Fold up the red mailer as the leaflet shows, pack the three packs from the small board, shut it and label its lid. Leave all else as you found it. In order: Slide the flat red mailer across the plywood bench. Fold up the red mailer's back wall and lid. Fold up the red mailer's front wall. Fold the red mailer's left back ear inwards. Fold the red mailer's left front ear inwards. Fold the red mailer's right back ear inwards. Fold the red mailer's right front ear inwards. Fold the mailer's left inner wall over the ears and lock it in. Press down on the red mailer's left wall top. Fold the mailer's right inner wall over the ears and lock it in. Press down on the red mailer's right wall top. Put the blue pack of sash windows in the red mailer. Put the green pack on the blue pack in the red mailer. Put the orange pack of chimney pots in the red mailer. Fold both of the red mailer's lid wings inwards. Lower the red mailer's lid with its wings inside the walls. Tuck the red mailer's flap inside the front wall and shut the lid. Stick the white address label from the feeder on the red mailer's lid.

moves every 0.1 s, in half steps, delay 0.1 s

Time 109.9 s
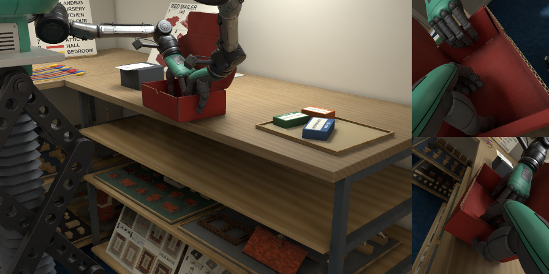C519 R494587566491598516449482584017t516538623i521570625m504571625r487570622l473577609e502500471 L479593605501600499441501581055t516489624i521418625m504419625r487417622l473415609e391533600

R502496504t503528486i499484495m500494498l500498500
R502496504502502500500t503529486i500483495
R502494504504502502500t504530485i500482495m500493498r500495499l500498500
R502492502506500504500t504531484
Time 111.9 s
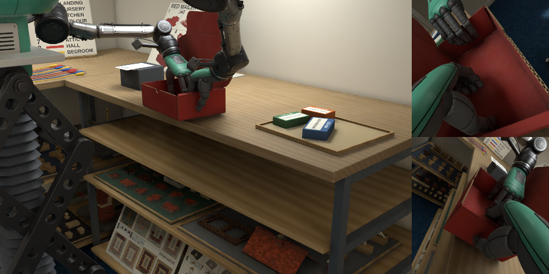C519 R494586565487597522450474583004t516543622i521562624m504563624r487564620l473568609e501502467 L479592605502600498442503581055t515490624i521419625m504420625r487417622l473415609e391533600

Ri499487496
hold
hold
R498494510488500493500i499487495 L494524500
R495498514475500485500 L494518498
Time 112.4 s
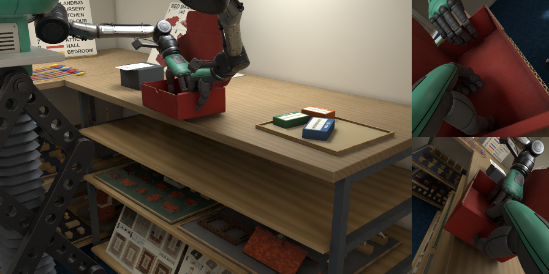C519 R494585565486596524450472582004t516543623i521562625m504563624r487564621l473567609e501503466 L479592605502600497442503581054t515489624i521419625m504420625r487417622l473415609e391533600

R493500514471500483500 L496512498
R497502512473500483500t503530483l500498500 L496502498t500501500m500497500
R498502508479500487500 L490470498i501494500m500497500
R500502502486500491500l500498500 L484432497i501494500m500497500
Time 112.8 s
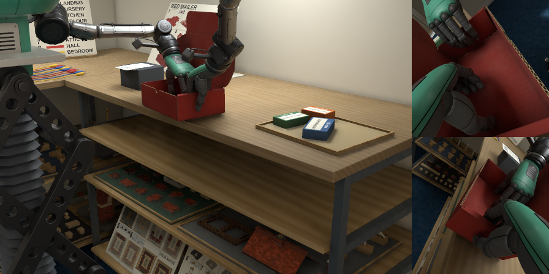C519 R494586567496600506448493585004t516544623i521562625m504563624r487564620l473565609e504494476 L479592605501600499441502581054t515488624i521421625m504419625r487417622l473415609e390533600

Ri499485495m500493498 L482408499502498500500i500498500m500499500
R500502498 L478408501500496500500t500501500m500499500r500499500l500499500
R500502504500498498500m500494498l500498500 L470426507500486502500
R500500510500496500500 L461448514500476502500t500502500i500499500m500498500r500497500l500498500
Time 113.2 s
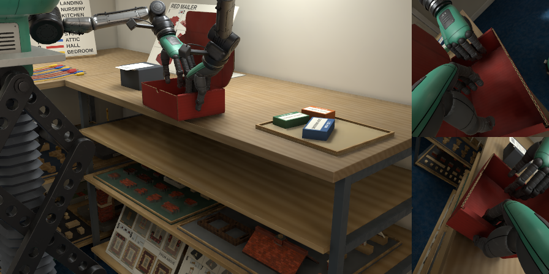C519 R494587567500600500448500585004t516544622i521563625m504563624r487564620l473564609e504490480 L475576605501600500440501580058t515489624i521416625m504416625r487417622l473414609e384533604

R499500514500494500500 L453466520500464500500
R499500516498492500500 L449476522498458500500t500503500i500498500m500498500r500497500l500498500
R499498516498492498500 L447482521498456502500l500499500
R499498516500492500500 L447482521500454502500t500503500i500498500m500498500r500498500l500498500
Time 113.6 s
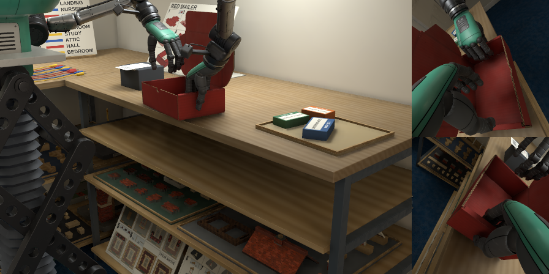C519 R494587570500600500444500583003t516544622i521563625m504563623r487564620l473563609e504492482 L466567608501600500423501564062t515491624i521415625m504414625r487414622l473412609e370536606

R499500516500492500500l500498499 L447482521500454500500i500498500
R501500516500492500500 L447482521500456500500t500503500i500497500m500497500r500498500l500498500
R501498516500492498500 L447482521500456500500r500498500
R499498516500492498500 L447482521500456502500t500503500i500498500m500497500r500497500l500498499
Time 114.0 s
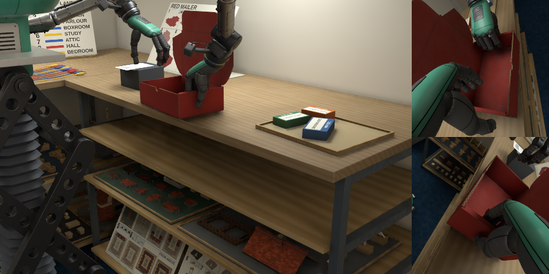C519 R494586573500600500439500580003t516544622i521563625m504563623r487563620l473562609e503493486 L455563613501600500406501534067t515494624i521412626m504412625r487412622l473410609e355538605

R499498516500492500500 L447482521500454502500i500498500
R499500516500492500500 L451484520500458500500e449502479
R502500510 L469490511500474500500
Ll499496499
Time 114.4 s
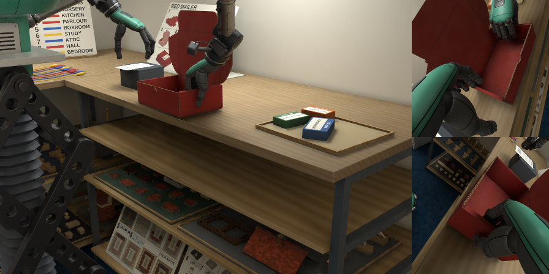C519 R494586576500600500435500576003t516544622i521563625m504563623r487563620l473562609e502495490 L444559618501600500400501502072t515497624i521410626m504410625r487409622l474411609e342538602

L500500500
hold
hold
hold
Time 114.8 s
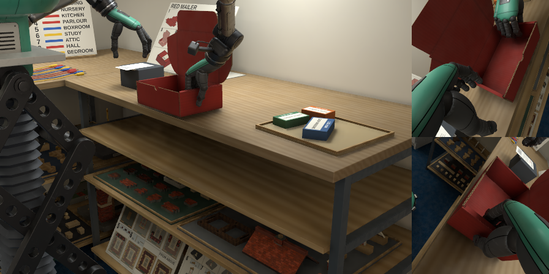C519 R494586577500600500434500576003t516544622i521563625m504563623r487563620l473562609e502495490 L442559618500600500400500498073t515497624i521409626m504409625r487409622l473408608e341538601

Rt502530483r500498500l500500501 B502496500
B507486500
B514472500
B520460499
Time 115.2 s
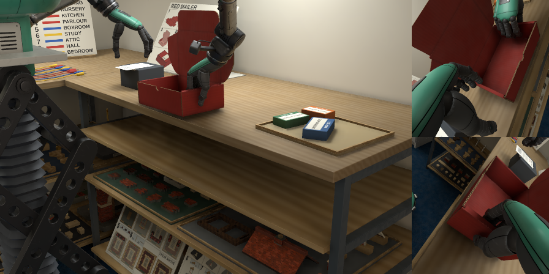C519 R497586576501600500434500575003t516544623i521563625m504563623r487563621l473562610e504495489 L445559617501600499400501498073t515497624i521409626m504409625r487409622l473408608e344538600

B524453499
B524453499
B520459499
B514471500
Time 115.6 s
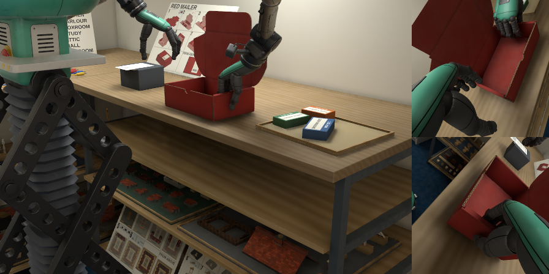C519 R519587566500600501435499576003t516544623i521563625m504563623r487563621l473562610e523495481 L468559608500600500400500499073t515497624i521409626m504409625r487409622l473408608e363538592

R488494503498500498500 B508485500
hold
hold
hold
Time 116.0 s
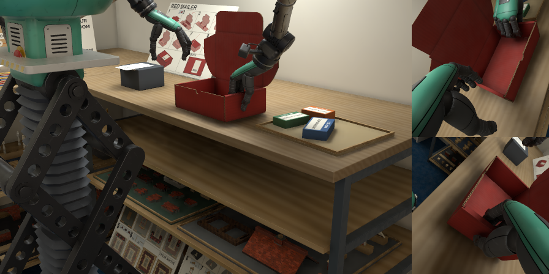C519 R524586564500600500435500576003t516545623i521563625m504563623r487563621l473562610e532495478 L472559606500600500400500499073t515497624i521409626m504409625r487409622l473408608e371538589

hold
hold
hold
hold
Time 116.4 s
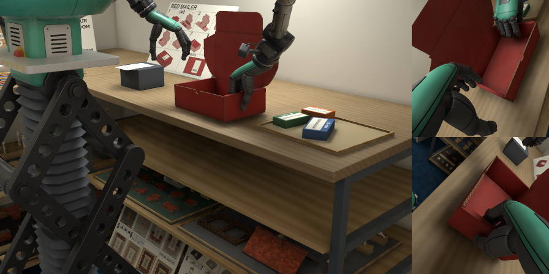C519 R524586564500600500435500576003t516545623i521563625m504563623r487563621l473562610e532495478 L473559605500600500400500499073t515497624i521409626m504409625r487409622l473408608e371538589

hold
R498502500
R500506500t501523488i500488496m500496499l500500499
R502506500t500508497i500496499m500499500r500499500l500500499
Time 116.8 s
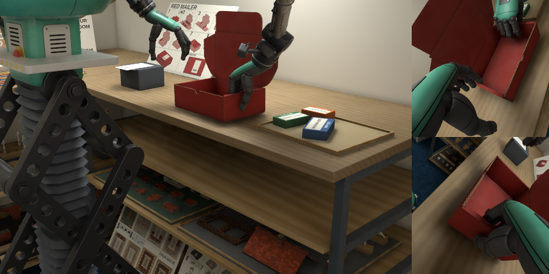C519 R524586564500600500435500576003t516545623i521563625m504563623r487563621l473562610e532495478 L472559606500600500400500499073t515497624i521409626m504409625r487409622l473408608e371538589

Rt500499500i500501500m500501500r500501500l500501500
R498500500t500499500i500501500m500501500r500502500l500502501
Rt500499499i500502500m500502500r500503500l500503501
Rr500501500
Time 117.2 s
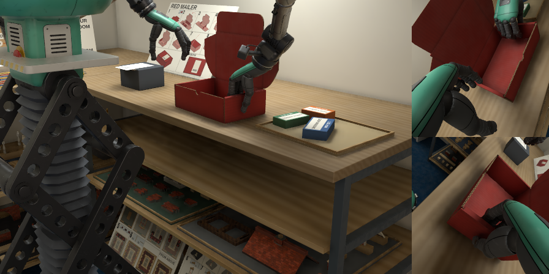C519 R524587564500600500435500576008t516542623i521565625m504564624r487564621l473564610e531496478 L472559606500600500400500499073t515497624i521409626m504409625r487409622l473408608e371538589

Rr500499500
Rr500497500
Rm500498500r500497500
Rm500497500
Rm500496500
